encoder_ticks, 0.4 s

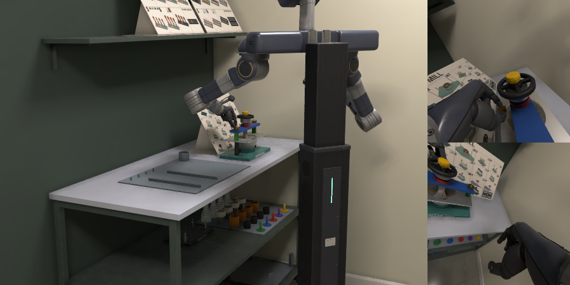R joints 71 36 -64 117 32 -90 12, 455 -287 212, 0 1 -100, 100 0 0, 28, tips 15 17 125, 15 76 126, 6 44 74, -10 40 66, -22 39 60. L joints 32 62 -83 58 110 -36 -35, 631 44 151, 0 -46 -89, -75 58 -31, 4, tips 15 -33 124, 16 -59 125, 7 -45 63, -10 -43 56, -22 -42 51. Torso joints 707. Base. Camera -1967 1197 644, 91 -36 -20, -37 -93 -1
2860,2453,1321,3380,2412,1021,2186,28,15,17,125,15,76,126,6,44,74,-10,40,66,-22,39,60,2410,2750,1106,2709,3298,1633,1653,4,15,-33,124,16,-59,125,7,-45,63,-10,-43,56,-22,-42,51,707,0,0,2048

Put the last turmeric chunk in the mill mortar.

2859,2454,1322,3381,2414,1020,2186,28,15,17,125,15,76,126,6,44,74,-10,40,66,-21,39,59,2349,2702,1134,2635,3319,1655,1576,0,17,-47,120,18,-46,120,7,-44,63,-10,-43,56,-21,-41,52,707,0,0,2048
